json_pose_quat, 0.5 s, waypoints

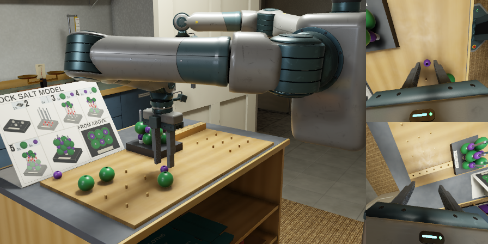R 750 -260 215, 0 0 -100, 42 91 0, 80. L 539 108 51, 0 0 -100, -100 0 0, 44. Base. Camera -219 942 502, 61 -75 -27, -78 -63 -2
{"right": {"position": [0.750, -0.260, 0.215], "rotation": [0.000, -0.217, -0.976, -0.001], "gripper": 0.080}, "left": {"position": [0.539, 0.108, 0.051], "rotation": [0.001, 0.706, -0.708, 0.000], "gripper": 0.044}, "base": [0.000, 0.000, 0.000]}

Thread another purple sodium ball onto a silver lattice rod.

{"left": {"position": [0.539, 0.108, 0.027], "rotation": [0.000, 0.674, -0.739, 0.002], "gripper": 0.021}}
